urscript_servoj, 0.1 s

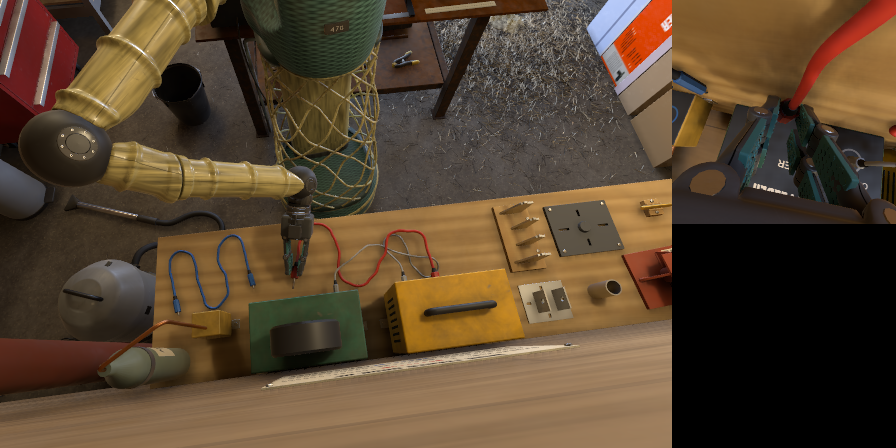R joints 98 35 35 127 14 86 -39, 654 -233 39, 78 -29 -56, 35 94 0, 20. Torso joints 784. Camera 890 -181 974, -33 9 -94, 25 97 0
servoj([1.7039, 0.6170, 0.6086, 2.2140, 0.2422, 1.4990, -0.6837])
rq_move(209)
set_torso([0.784])

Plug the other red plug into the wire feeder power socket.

servoj([1.7491, 0.6264, 0.5936, 2.2355, 0.2268, 1.4566, -0.7149])
rq_move(255)
